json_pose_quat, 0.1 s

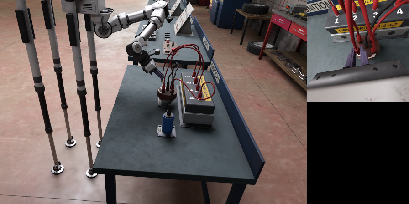R 610 -240 941, 70 13 -71, 17 -99 -2, 14. Base. Camera 567 -1422 1502, 1 85 -53, 100 3 6
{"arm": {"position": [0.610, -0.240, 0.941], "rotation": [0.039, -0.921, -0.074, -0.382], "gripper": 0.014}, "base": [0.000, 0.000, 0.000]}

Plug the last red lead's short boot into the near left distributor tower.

{"arm": {"position": [0.622, -0.237, 0.932], "gripper": 0.000}}
